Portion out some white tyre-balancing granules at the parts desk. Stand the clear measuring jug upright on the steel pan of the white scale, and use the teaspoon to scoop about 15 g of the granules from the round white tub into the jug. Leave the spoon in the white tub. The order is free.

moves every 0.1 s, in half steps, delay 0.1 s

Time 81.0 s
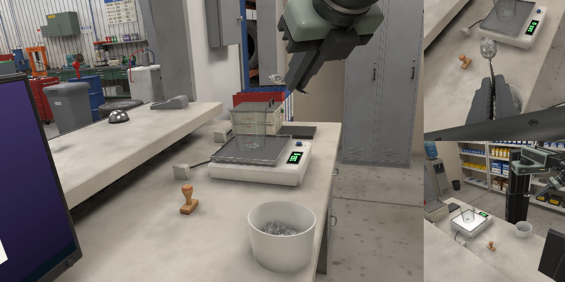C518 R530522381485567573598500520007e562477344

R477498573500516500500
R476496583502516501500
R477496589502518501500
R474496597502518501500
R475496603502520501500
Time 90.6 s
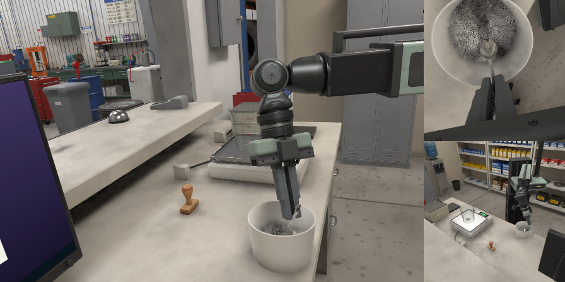C518 R530588383507594467598500521007e550525405

R500508500
hold
hold
hold
hold
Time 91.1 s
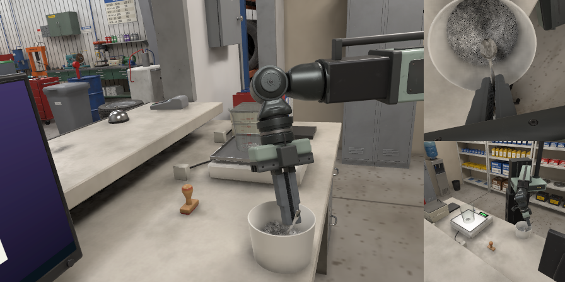C518 R530589383507594467598500521007e550526405

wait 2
R498508508512500503500
R497516518521500506500
R496518522527500506500
R496514522527500506500
R494512519529500506500
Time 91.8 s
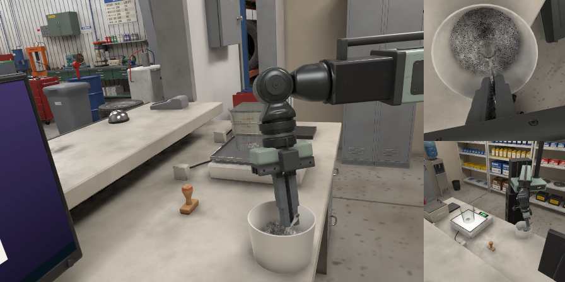C518 R529591386505597478598500521007e551526401

R497506518531500507500
R498502514535500508500
R498498508539500509500
R501488496549500510500
R504472485559500513500
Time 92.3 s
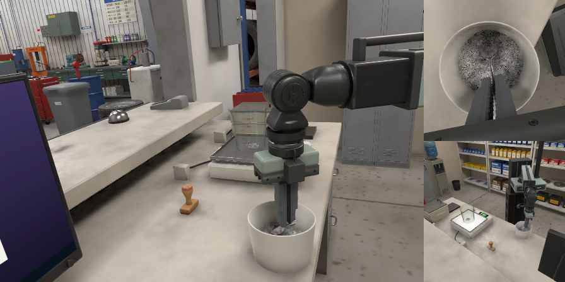C518 R528592390497599512598500521007e555526382

R506454473563500514500
R507438467561500513500
R508428465559500513500
R507422469555500512500
R505430476545502509500
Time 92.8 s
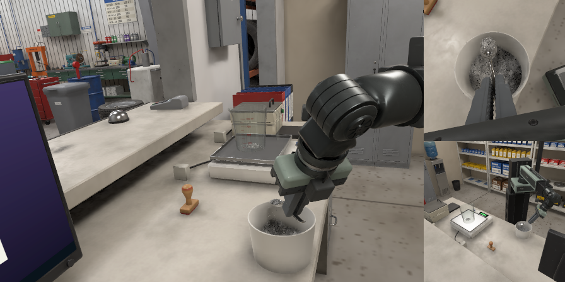C518 R530578383486578561598501521007e563526349

R502442486534502506500
R502464494520500504500
hold
hold
hold
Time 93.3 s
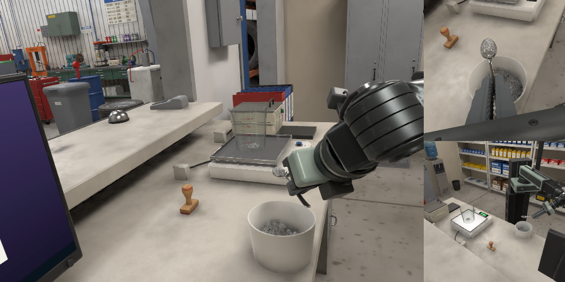C518 R531568380483563575598501521007e564526341

hold
hold
hold
R500498500
R500490500e498490499
R500478500e498478499
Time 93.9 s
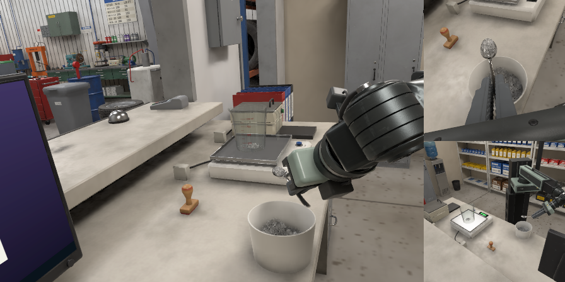C518 R530568380484564575598500521007e564525341

R500466500e498466499
R500458500e499460498
R500448500e499456496
R500440500e500454494
R500442500e500454494
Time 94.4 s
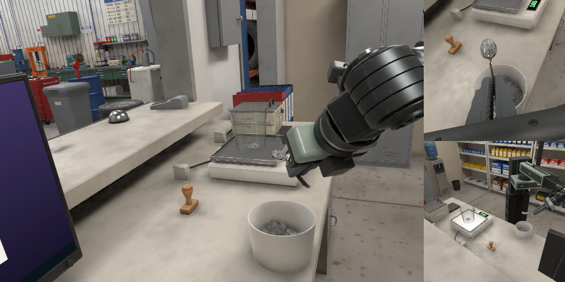C518 R530557380483563576598500521007e564514341

R500444500e499454496
R500448500e499454498
R500446500e499454498
R500446500e499454498
R500448500e500454500
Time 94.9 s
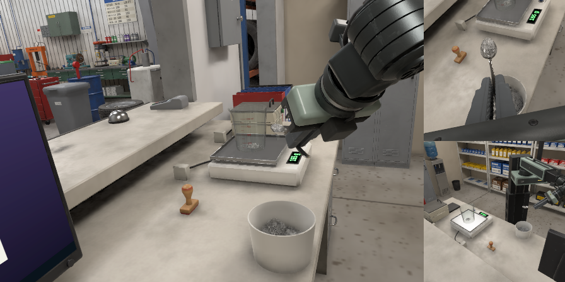C518 R530545380483562577598500521007e564504340

R500448500e499454498
R500448500e500454500
R502448501e500454500
R502448501e500454500
R500448500e498454499
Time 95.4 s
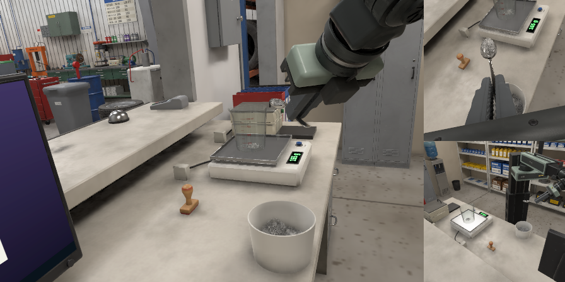C518 R531532380483562576598500521007e564492340

R500448500e498454499
R500450500e498454499
R500454500e498454501
R500466500e497460503
R500480500e497476503
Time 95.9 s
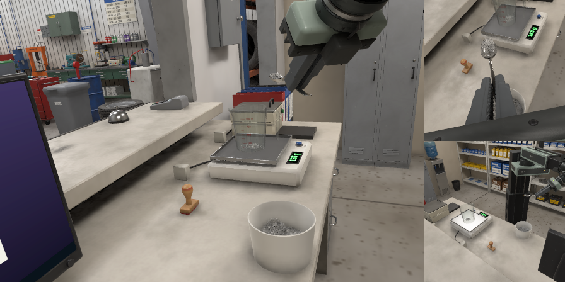C518 R531521380483563576598500521007e564479341

R500492500
hold
hold
hold
R492500527500506500500
R483500553500512500500
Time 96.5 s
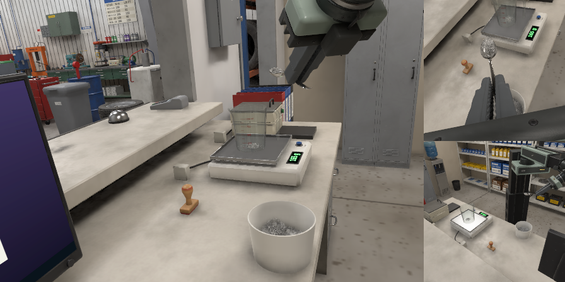C518 R530519380484564575598500521007e563477342

R477502573498514499500
R475502580498516499500
R475500587500518500500
R475500595500518500500
R477500602500518500500
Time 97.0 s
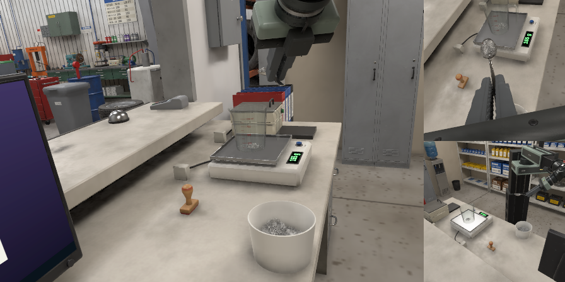C518 R525520398494565576600500508007e552476355

R478500606500518500500
R479500608500518500500
R481500611500518500500
R483498612500518500500
R485498610502518501500
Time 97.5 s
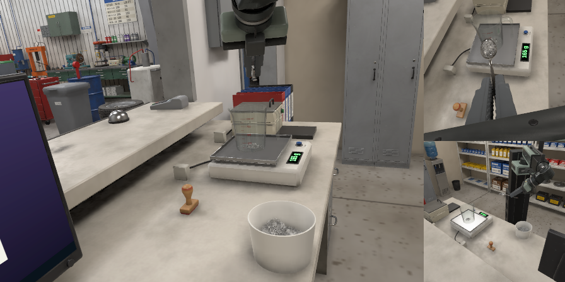C518 R519520426507566575600499491007e539476379

R488498607502516501500
R491498605500514500500
R493498604500514500500
R494498602499514502500
R496500601499514502500
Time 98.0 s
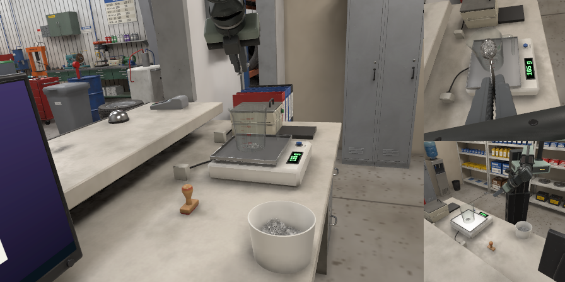C518 R516521457520566573597499475007e527476409

R499500598500512500500
R502502596500512500500
R502508594498512501500
R505522591490512505500
R509536584481510509500
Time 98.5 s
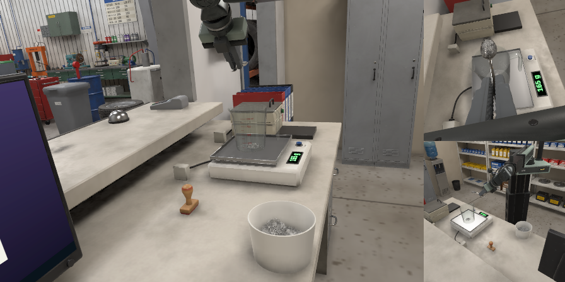C518 R516522482527568568593499463007e522477434

R510544565474506511500
R508548544469504514500
R504548524468502516500
R503544511466500515500
R504540507466500515500
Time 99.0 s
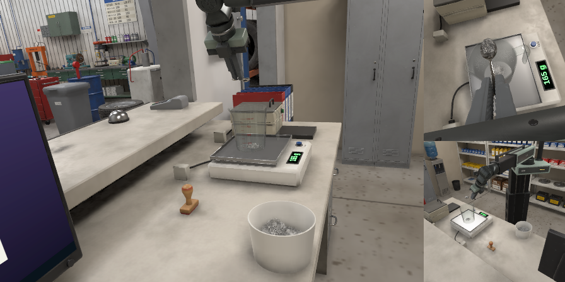C518 R518533495523584550591500459007e526477453

R504536509465500515500
R505532512464500517500
R506526514464500517500
R508518515464500517500
R508512517465500515500
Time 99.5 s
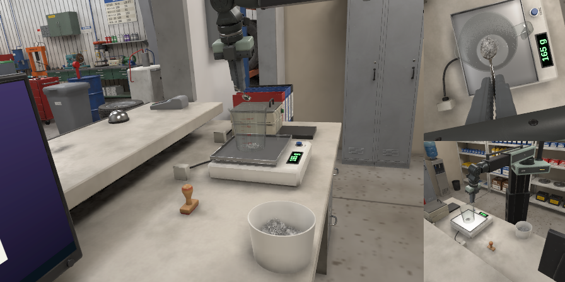C518 R520542498508598518591500459007e537476476

R509506519465500515500
R508502521464500517500
R510494522464500517500
R510488522464500517500
R508482521465500515500
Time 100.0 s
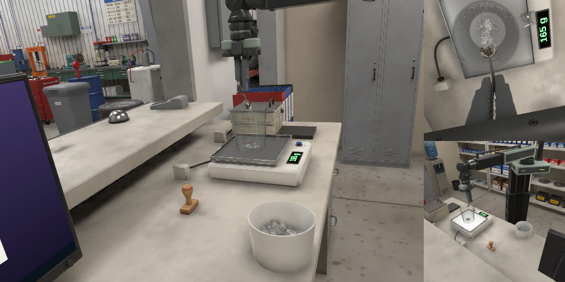C518 R522543503494599486591500459007e547476500

R509476519466500515500
R509472519467500513500
R508468517469500514500
R506470514474500511500
R505476510481500509500
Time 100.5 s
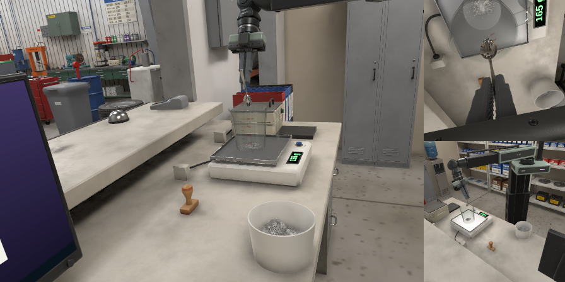C518 R524536508481589458591500459007e554476520

R502486507
R499494502496500501500
R500498500
hold
R499500496
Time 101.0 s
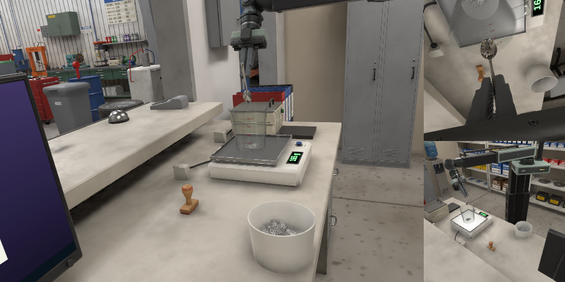C518 R524534509479585452591499459007e556476523

R495498474500496500500
R493498446499492502500
R490496420498488501500
R488496403498486499500
R487498392498484499500
